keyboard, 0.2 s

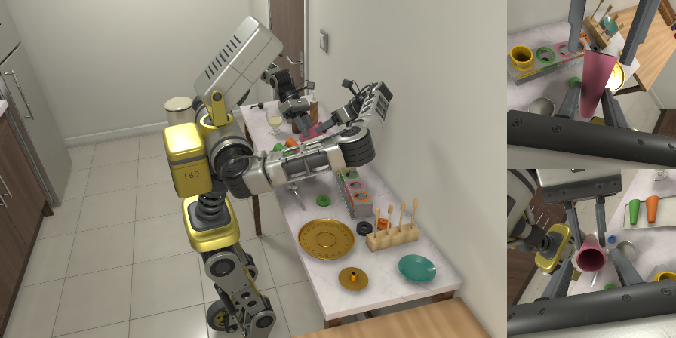R 180 656 1138, -71 64 31, 58 26 77, 60. L 132 687 1163, 39 67 -63, -60 -33 -73, 33. Base. Camera 923, -5 58 82, 100 8 0

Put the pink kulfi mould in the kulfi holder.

R> a4 f4 w2 L> x3
